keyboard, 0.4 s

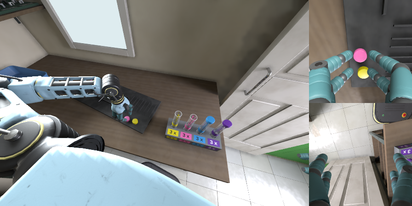R 466 316 5, 0 100 0, -90 0 44, 112, tips 19 -66 131, 19 66 131, -19 66 131, -19 -66 131. L -164 499 287, 1 100 0, 48 0 88, 26, tips 19 21 131, 19 -21 131, -19 -21 131, -19 21 131. Base. Head 26 53. Camera 566, 0 80 59, 100 0 0

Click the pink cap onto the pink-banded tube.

L> d1 f1 s1 x1
